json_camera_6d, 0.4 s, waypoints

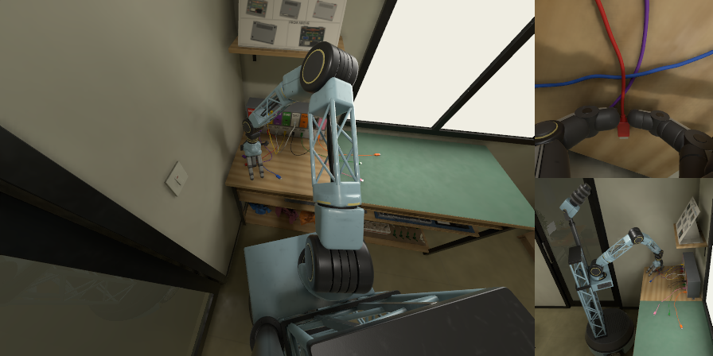R -102 -91 1095, -12 63 77, 34 76 -56, 8, tips 0 -17 157, 30 125 156, 0 14 160, -30 125 157. Base. Camera 1626, 0 -58 -82
{"arm": {"position": [-0.102, -0.091, 1.095], "rotation": [0.934, -0.195, 0.300, 0.338, 0.755, -0.561], "gripper": 0.008, "thumb": [0.000, -0.017, 0.157], "index": [0.030, 0.125, 0.156], "middle": [0.000, 0.014, 0.160], "ring": [-0.030, 0.125, 0.157]}, "base": [0.000, 0.000, 0.000]}

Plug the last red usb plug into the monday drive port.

{"arm": {"position": [-0.103, -0.090, 1.096], "rotation": [0.933, -0.195, 0.302, 0.339, 0.753, -0.564], "gripper": 0.000, "thumb": [0.000, -0.012, 0.158], "index": [0.030, 0.125, 0.156], "middle": [0.000, 0.007, 0.160], "ring": [-0.030, 0.125, 0.157]}, "base": [0.000, 0.000, 0.000]}
